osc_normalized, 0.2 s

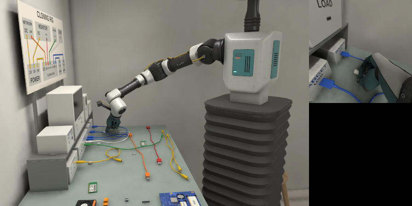R 226 -716 6, 25 -29 -93, -75 -66 0, 0, tips 17 41 106, 20 51 108, 7 44 64, -10 42 57, -22 41 52. Base. Camera 1101 370 470, -75 -62 -21, -64 77 0

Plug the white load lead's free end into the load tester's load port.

[-0.003, -0.002, -0.013, 0.000, 0.000, 0.000, 1.00, 0.000, 0.000, 0.000, 0.000, 0.000, 0.000, 0.000, 0.000, 0.000, -0.006, 0.002, -0.005, 0.000, 0.000, 0.000, 0.000, 0.000, 0.000]
